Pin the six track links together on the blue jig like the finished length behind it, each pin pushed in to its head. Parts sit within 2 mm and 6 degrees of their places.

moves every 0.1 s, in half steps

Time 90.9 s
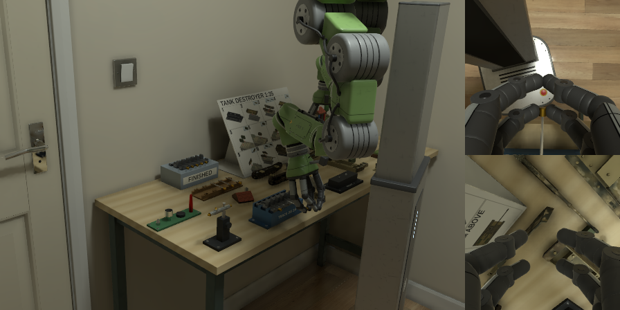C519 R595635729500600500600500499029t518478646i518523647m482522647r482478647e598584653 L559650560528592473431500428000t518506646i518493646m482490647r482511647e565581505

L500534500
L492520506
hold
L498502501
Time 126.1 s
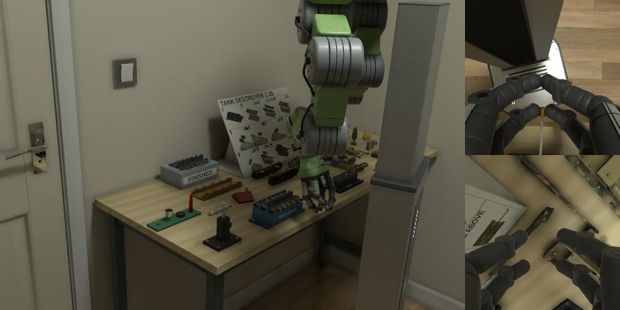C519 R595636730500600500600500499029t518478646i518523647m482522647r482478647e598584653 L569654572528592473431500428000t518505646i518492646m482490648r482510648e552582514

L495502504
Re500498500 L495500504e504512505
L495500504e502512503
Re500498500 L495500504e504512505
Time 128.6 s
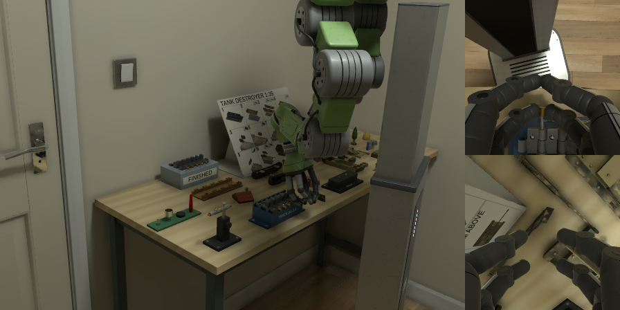C519 R595636730500600500600500499029t518478646i518523647m482522647r482478647e598583653 L559654583528592473431500428000t518505646i518492646m482490648r482510648e555587525

Lt500500499i500501499m500506497r500494497
Lt500506500i500496500m500500498r500500498
Lt500510501i500493501m500496499r500504499
L508498491t500509501m500495500
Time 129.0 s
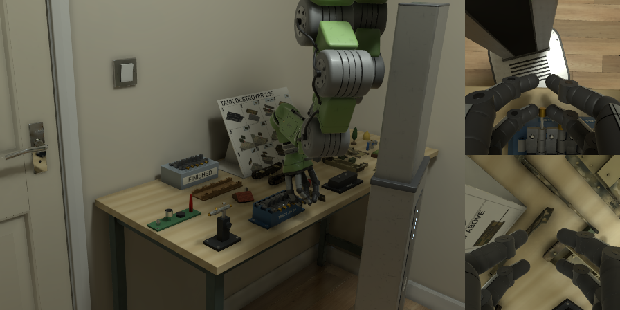C519 R595636730500600500600500499029t518478646i518523647m482522647r482478647e598583653 L559654583528592473431500428009t518512646i518487647m482488646r482513646e555587525

L516498485r500503500
L521500488m500498500
L522502496
L516500505t500499500i500501500
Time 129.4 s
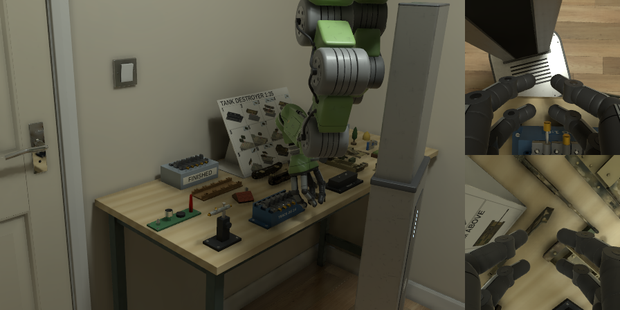C519 R595635730500600500600500499029t518478646i518523647m482522647r482478647e598583653 L563654581528592473431500428014t518515647i518485647m482485647r482515647e555586522

L509500511
L497500515
L488500514
L486498511
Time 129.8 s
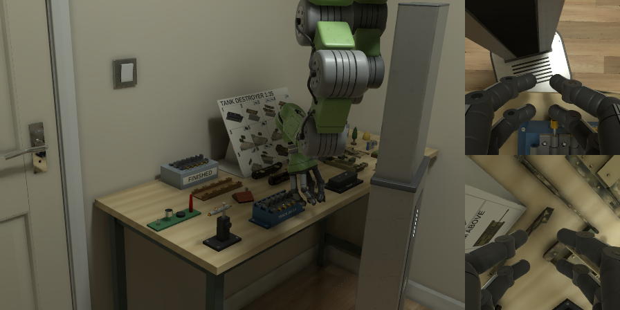C519 R595636730500600500600500499029t518478646i518523647m482522647r482478647e598583653 L562654585528592473431500428012t518514646i518486647m482485647r482515647e554587525

L487498510
L492500506
hold
L499500498
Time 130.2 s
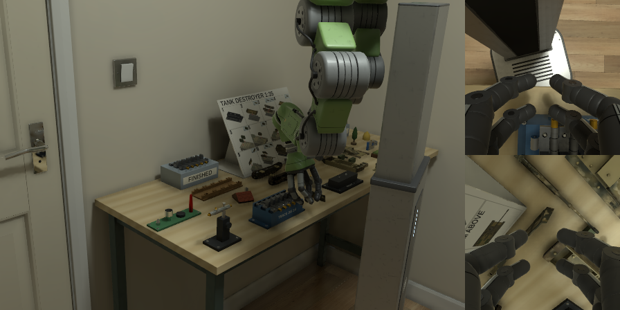C519 R595636730500600500600500499029t518478646i518523647m482522647r482478647e598583653 L561654586528592473431500428012t518514646i518486647m482485647r482515647e554587527

hold
hold
hold
Lr500499500
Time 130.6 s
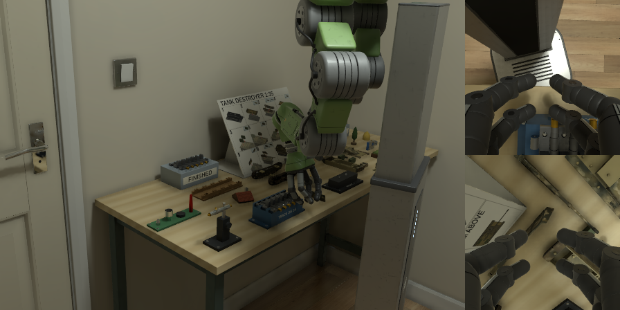C519 R595636730500600500600500499029t518478646i518523647m482522647r482478647e598583653 L561654586528592473431500428012t518514646i518486647m482485647r482515647e554587527

L500500500
hold
hold
L505480494t500503500i500497500m500497500r500502500
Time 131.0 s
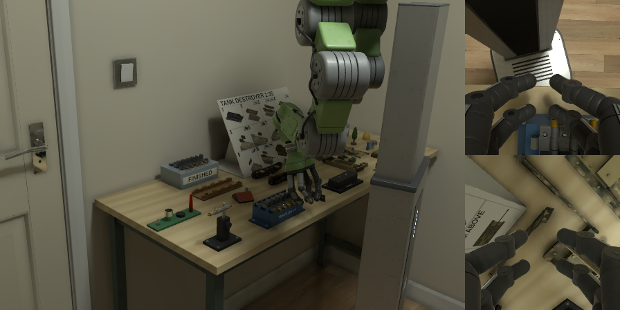C519 R595636730500600500600500499029t518478646i518523647m482522647r482478647e598583653 L561654586528592473431500428013t518514646i518486647m482485647r482515647e554587527

L510458490t500508500i500491500m500492500r500509500
L510428487502500503500t500513500i500486500m500487500r500514500e498476478
L509408488506500508500t500516500i500483500m500484500r500517500e498470474
Re500504500 L510408487513500513500t500517500i500482500m500482500r500517500
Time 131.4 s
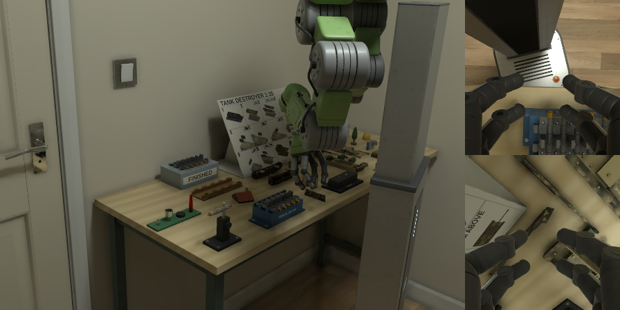C519 R595635730500600500600500499029t518478646i518523647m482522647r482478647e598583653 L563637584524594477431500428044t518531647i518470647m482471647r482530647e554582523

L513422487515500516500t500513500i500486500m500486500r500514500
L513440487515500516500m500491500
L510454490514500515500r500504500
L505472491509500511500
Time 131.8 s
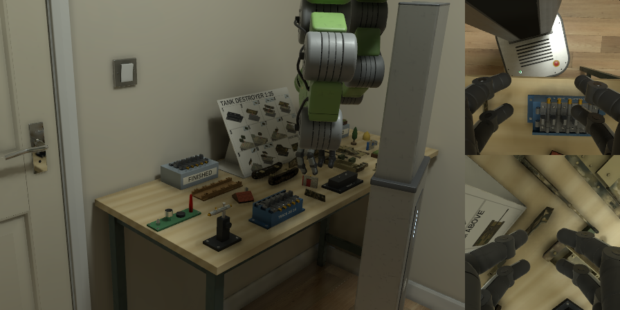C519 R595636729500600500600500499029t518478646i518523647m482522647r482478647e598584653 L565626582513598488431500427065t518540647i518459647m482460647r482541647e550579515

L505482494505500506500
hold
hold
hold
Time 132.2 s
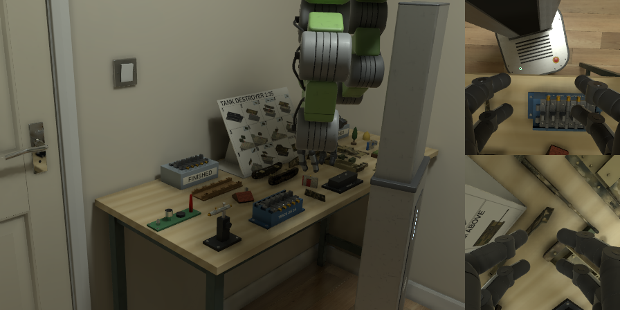C519 R595636730500600500600500499029t518478646i518523647m482522647r482478647e598584653 L565624582511599489431500428065t518540647i518459647m482459647r482541647e548580514

hold
hold
hold
hold
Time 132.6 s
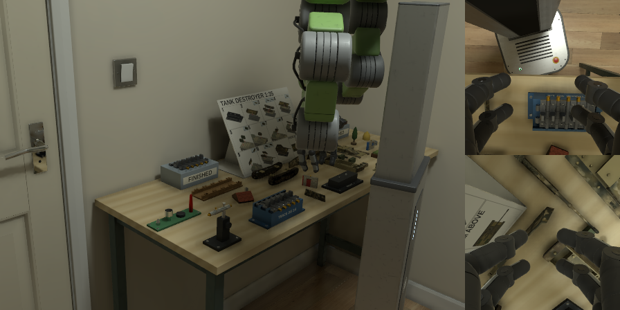C519 R595636730500600500600500499029t518478646i518523647m482522647r482478647e598584653 L565624582512599489431500428065t518540647i518459647m482459647r482541647e548580514

hold
hold
hold
hold
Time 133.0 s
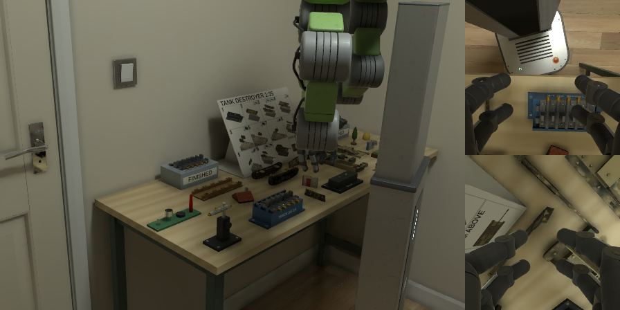C519 R595636730500600500600500499029t518478646i518523647m482522647r482478647e598584653 L565624582512599489431500428065t518540647i518459647m482459647r482541647e548580514

done
